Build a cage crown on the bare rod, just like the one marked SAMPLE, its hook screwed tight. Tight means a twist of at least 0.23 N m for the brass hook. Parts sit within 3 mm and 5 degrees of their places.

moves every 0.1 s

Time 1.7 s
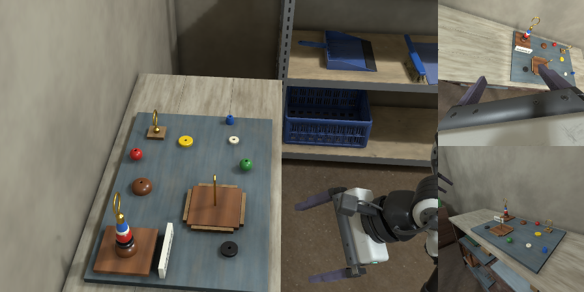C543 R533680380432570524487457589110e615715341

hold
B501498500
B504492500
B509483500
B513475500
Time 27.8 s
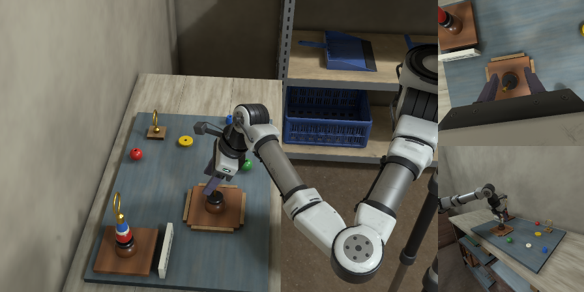C543 R489735469457590503506500600055e561703390

R464476531500505501500
R459487535500505501500
R458494537500505501500
R458501537500505501500
R457505536500506501500
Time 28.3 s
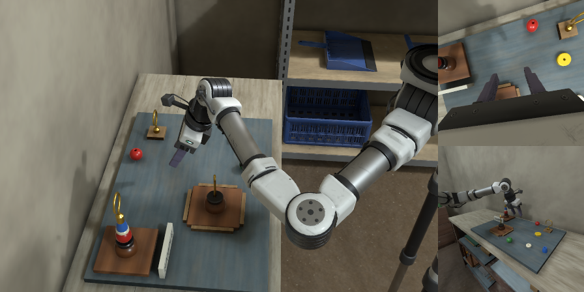C543 R468730487457590506515500599055e541696405

R457509536501506501500
R458512536501506501500
R459516535500505501500
R460519534500505502500
R463522531500505502500
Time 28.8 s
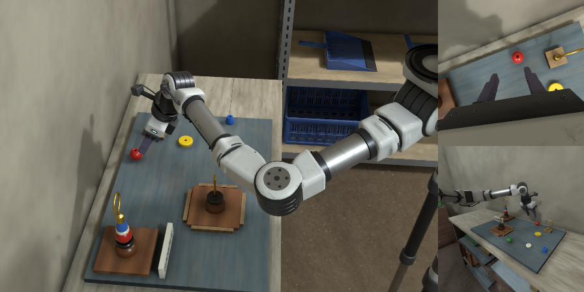C543 R448738505457590511525500597055e528694425

R468524527501505501500
R478521518
R488516509500502501500
R495510503
R498506501
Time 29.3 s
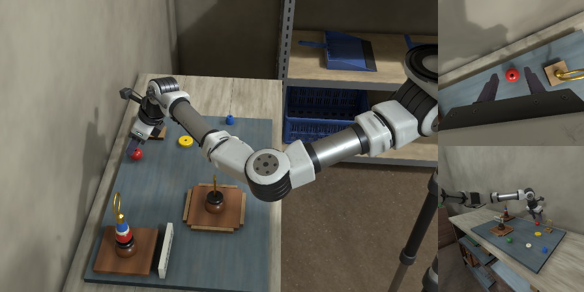C543 R439746512457589513529500596055e524696436

hold
hold
hold
R500505500
R499511500
R499518500
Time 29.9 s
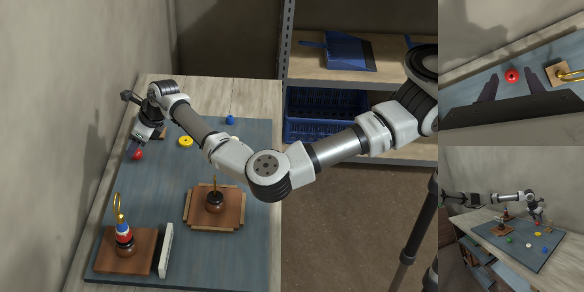C543 R439748512457589513529500596055e524697436

R499520499
R500517500
R500511500
R500506500
hold
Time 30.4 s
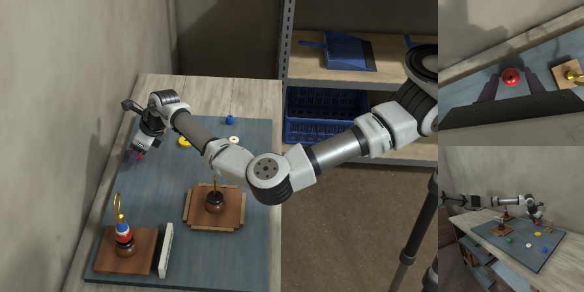C543 R439755512457589513529500596055e525700437

R500501500
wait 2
R500500500500500500460
R500500500500500500460
R500500500500500500460
hold
R500500500500500500460
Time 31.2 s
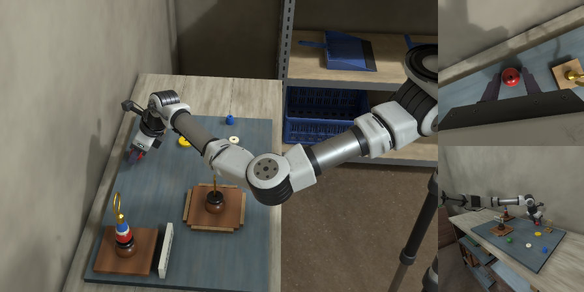C543 R439756512457589513529500596038e525700437

R500500500500500500462
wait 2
R500499500
R500498500
R503494499
R508490496
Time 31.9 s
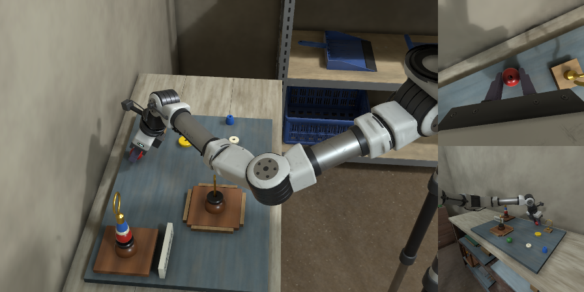C543 R440755512457589513529500596033e525700437

R516484491500499500500e506501483
R525477485500498500500
R532472480500496500500
R536470474500495500500
R537472471500495499500
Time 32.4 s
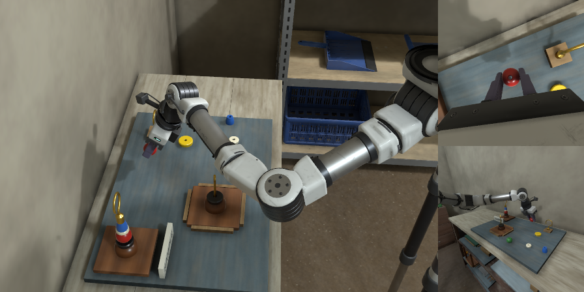C543 R452743504455589511524500597033e530699423

R537473469500495499500
R537474468499494499500
R537475467499494499500
R537476466500494499500
R537477465500495499500
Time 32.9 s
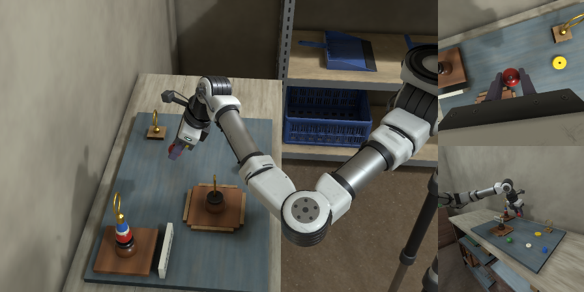C543 R469731489455589507516500599033e540697406

R537478465500495499500
R537480464499494499500
R536483464499494499500
R535488465499495499500
R528495472500496499500
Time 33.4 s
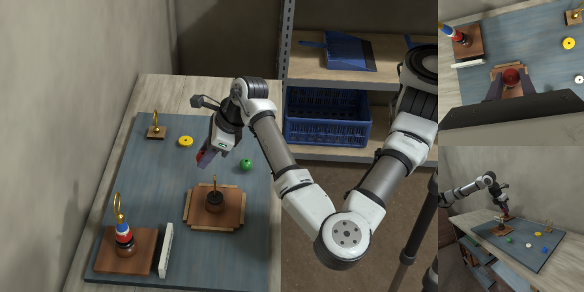C543 R489720470455589502506500600033e555695391

R518502482
R509506491
R503505496
R501502498500499500500
hold
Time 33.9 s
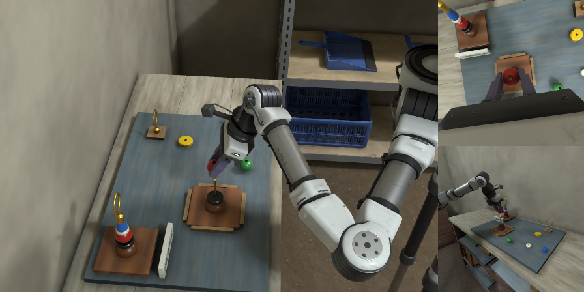C543 R494721464455589502503500600033e562697388

hold
hold
R499505501
R499510501
R499513501
R500514500
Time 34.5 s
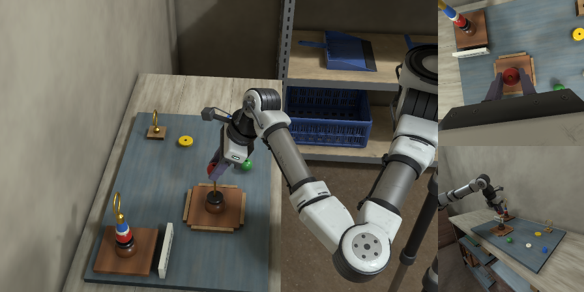C543 R494724465455589501503500600033e562698388

R500522500
R500531500e511519502
R500535500
R500533500
R500524500
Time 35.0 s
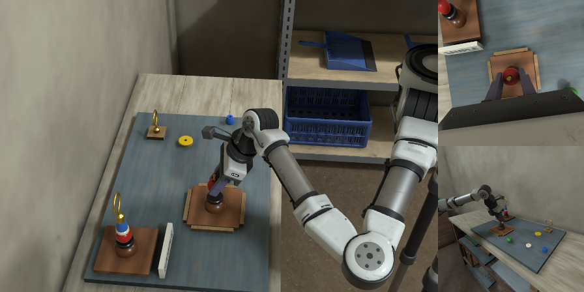C543 R494739465455589502503500600033e567706389

R500514500
R500507500
R500504500500500500516
hold
hold
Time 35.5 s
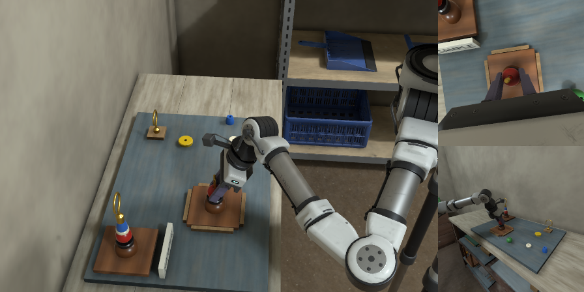C543 R494743465455589502503500600033e568708389

hold
hold
hold
hold
hold
R504493500
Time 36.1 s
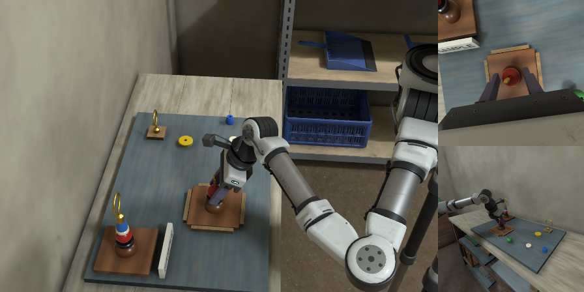C543 R494743465455589502503500600049e568708389

R509484501
R516472504500503500500
R522465509500506500500
R524461518499509499500
R524462528499510499500
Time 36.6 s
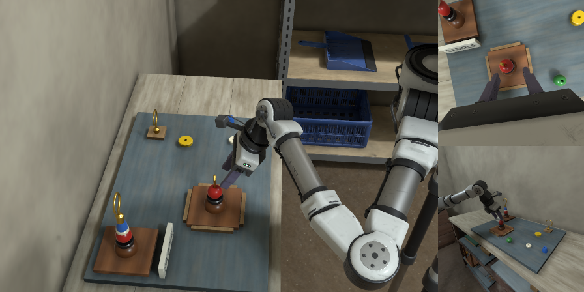C543 R503729468455589505510500600049e566702387

R520468539500510499500
R516477546500510499500e458470518
R511487552500511499500e454470526
R507496555500511499500
R503505556500510498500
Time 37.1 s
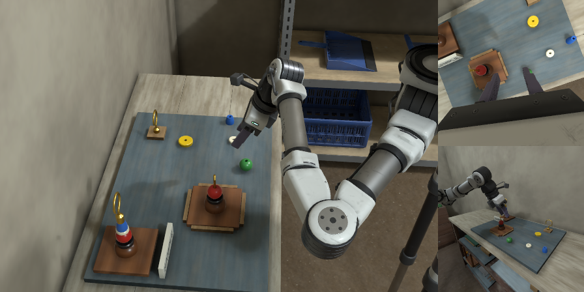C543 R510719489458590511526500597049e546691398

R500512555500510499500
R498518552500510499500
R497524550500511499500
R496531546501511499500
R495536541501510500500
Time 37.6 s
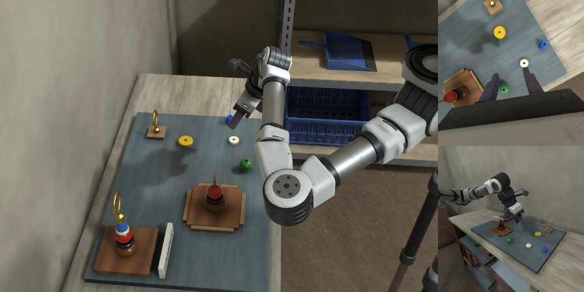C543 R509729518463591518545500589049e531693418

R496540532500510500500
R497540524500509500500
R498532513500506500500
R499521505501503500500
R499510501
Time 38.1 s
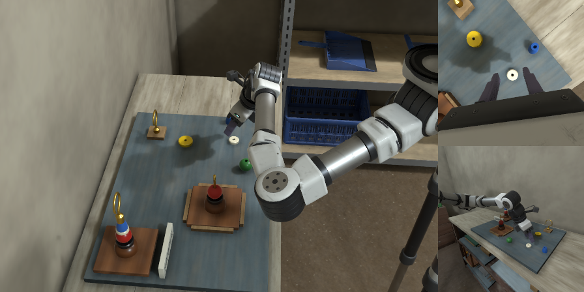C543 R508746529466591523556500583049e529700425

R499505500
R500502500
hold
hold
hold
R500505500
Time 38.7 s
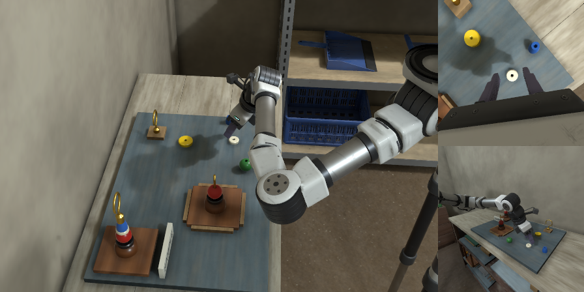C543 R508747529466591523556500583049e530700425

R500511499
R500517499
R499519499
R500516500
R500511500
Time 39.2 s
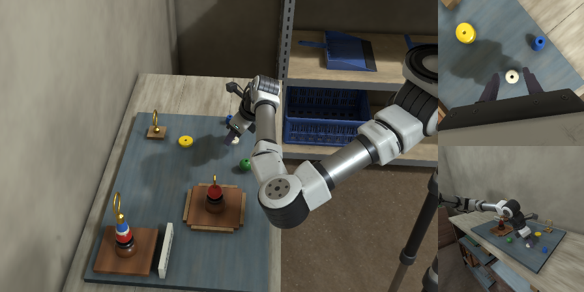C543 R508755528466591523556500583049e531704424

R500506500
R500503500
R500501500
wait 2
R500500500500500500460
R500500500500500500460
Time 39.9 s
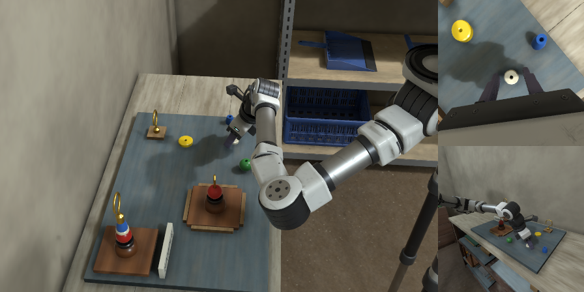C543 R508756528466591523556500583049e532704424

R500500500500500500460
hold
R500500500500500500460
hold
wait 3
R500498500
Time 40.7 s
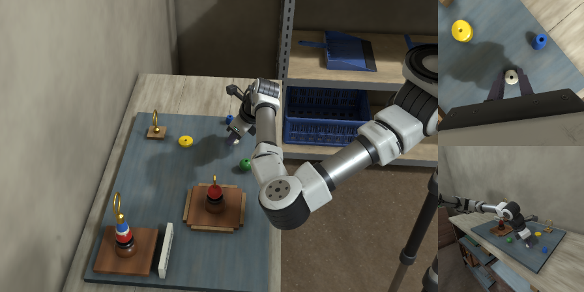C543 R508756528466591523556500583027e532704424

R500493498
R499486496
R497478488500498500500
R495469476500494500500
R492465464500490500500
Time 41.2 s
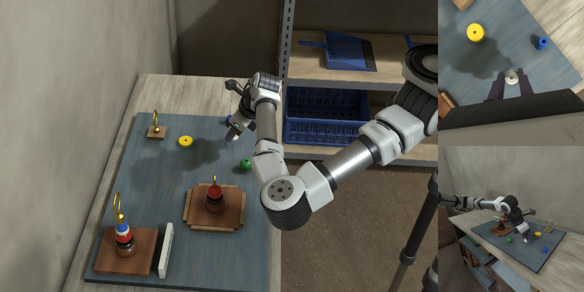C543 R507748523465591522553500585027e532700420

R491465457499488500500
R490468453499487500500
R489470450500486500500
R488473449500486499500
R488475448500487499500
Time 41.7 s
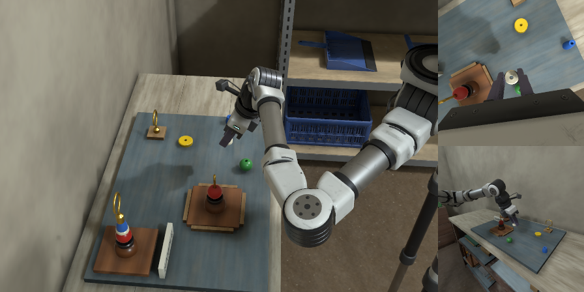C543 R502731499461591514532499595027e541693404

R489477447499487500500e526492471
R489479446499486500500
R489482447499486500500
R488487448500487500500
R491494458500490500500
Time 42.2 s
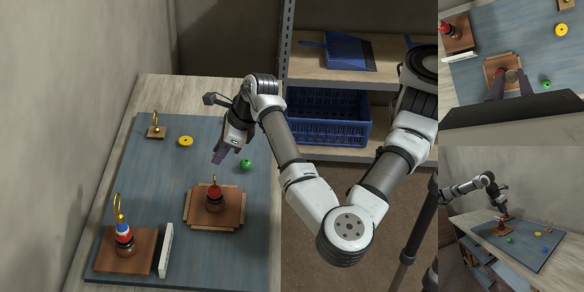C543 R496721473459591504509500600027e555689390

R494502473500494500500
R497505486499497500500
R498505494
hold
R500501499
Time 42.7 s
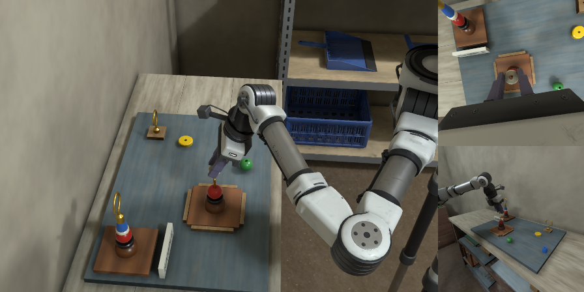C543 R494722465459591501503500600027e560690387

hold
hold
hold
R501504501
R501509501
R500513501
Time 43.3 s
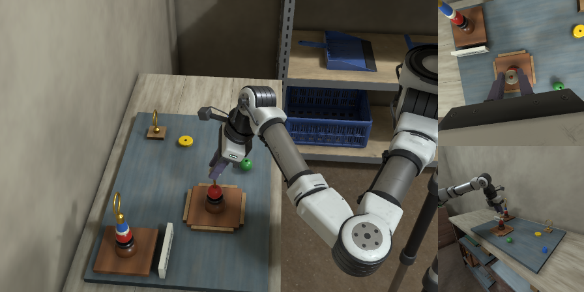C543 R494724465459591501503500600027e561691387

R500514500
R500520500
R500525500
R500521500
R500513500
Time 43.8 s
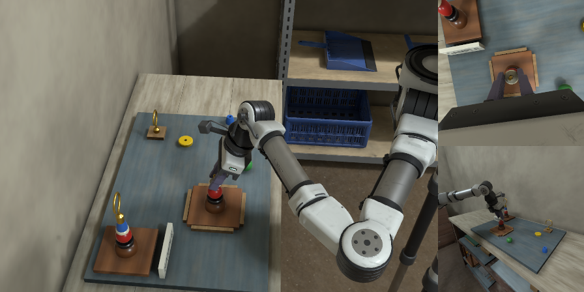C543 R494734465459591501503500600027e563695387

R500507499
R500504500500500500515
hold
hold
hold
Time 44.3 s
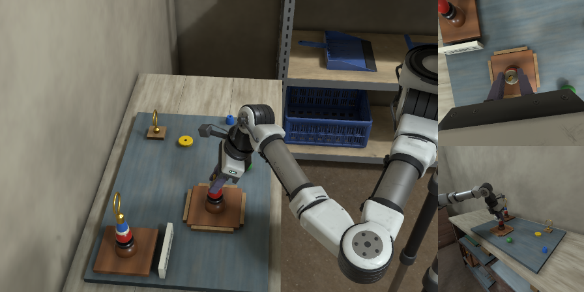C543 R494736465459591501503500600030e563696387

hold
hold
hold
hold
R502492500
R504482501500500500503
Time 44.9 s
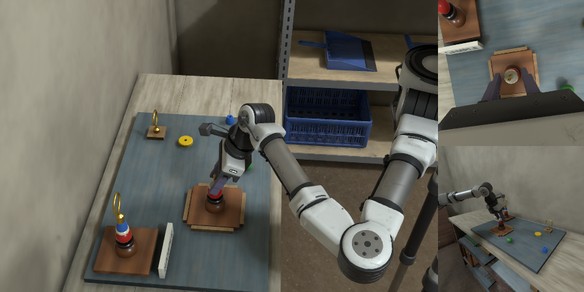C543 R495734465459591501503500600042e563696387

R506469503500502500500
R509460507500505500500
R511454515500508500500
R512455524500510500500
R512463535500510500500
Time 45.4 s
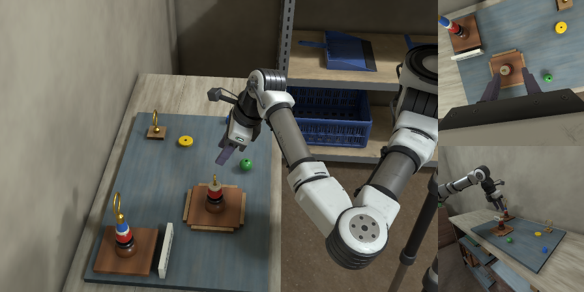C543 R500713472459591506515500599045e558686387

R511474545500510500500
R509487551500510500500e462491529
R508498554501510500500
R506508554501510500500
R505514554500510500500
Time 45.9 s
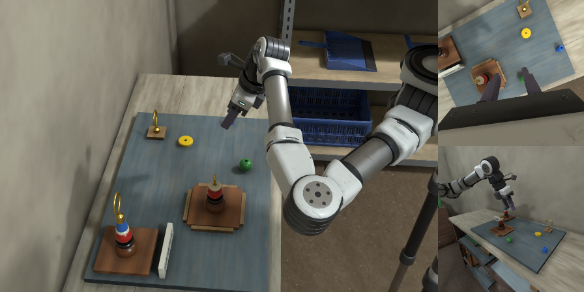C543 R504710498461591513532500595045e540681402

R504519552500510500500
R503522551501510500500
R502525549501510500500
R502527548501510501500
R502530547500510501500
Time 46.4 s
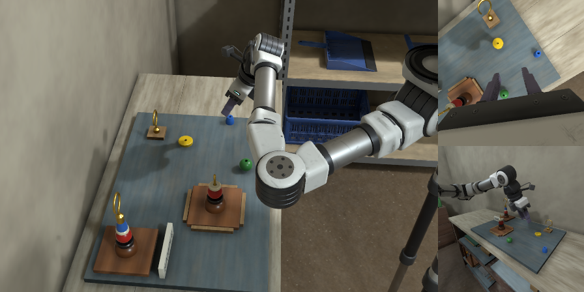C543 R506723524464591520548500588045e527684421

R501531546500510500500
R501533545501510500500
R500535542501510500500
R500536538501510501500
R500534533501508501500
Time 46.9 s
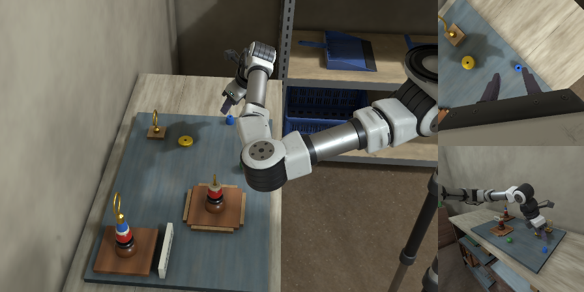C543 R506738544467591526562500579045e522691438

R500526522501506500500
R500517511500503500500
R499509504
R500504502
hold
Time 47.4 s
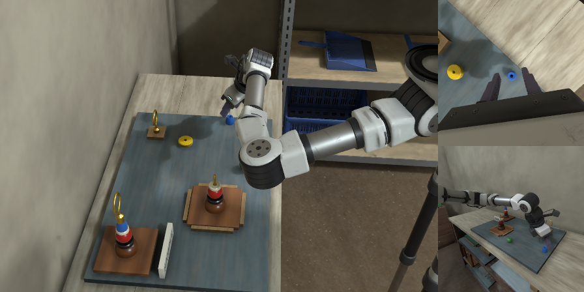C543 R506747550468591527566500575045e521695444

R500501500
hold
hold
hold
R499505499
R499511499
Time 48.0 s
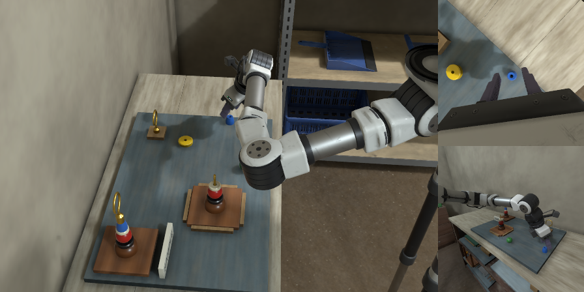C543 R506748550468591527566500575045e522695444

R499517499
R499519499
R499516499
R500511500
R500506500
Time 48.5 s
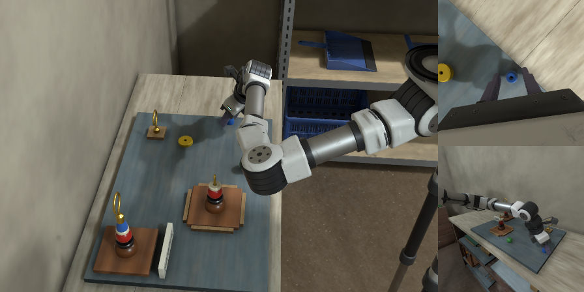C543 R506756550468591528566500575045e523699443

R500503500
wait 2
R500500500500500500460
R500500500500500500460
R500500500500500500460
hold
